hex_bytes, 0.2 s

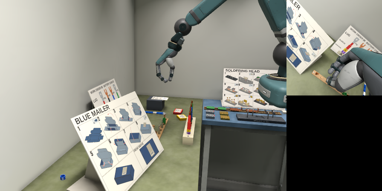R 113 199 1087, 24 96 -13, -92 27 28, 5, tips 16 38 122, 23 59 124, 6 58 124. Base. Camera 1339, 0 25 97, 100 0 0

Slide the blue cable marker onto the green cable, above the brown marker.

A248A077D87B7AE726FCC7F87CF81180D812808800818808800800800
